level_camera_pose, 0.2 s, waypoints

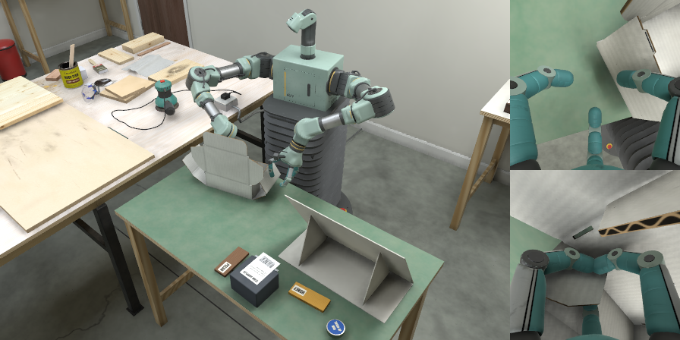R -215 1226 1485, -22 95 -23, 98 21 -6, 0, tips 0 -8 127, 4 2 127, -12 -3 136. L 48 1140 1377, -43 89 -17, -84 -32 43, 56, tips 0 36 137, 31 -18 137, -31 -18 138. Base. Camera 1236, -3 62 79, 100 4 0
R446806621478595477598521494000t500500500i500500500m500500500 L512785594457589483416468543056t500500500i500500500m500500500 B500500500

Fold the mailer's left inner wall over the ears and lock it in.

R445810622479596480598520494011t500511492i486492485m535490465 L507790598458588481416469544049t500497499i498502499m502502499 B500499500
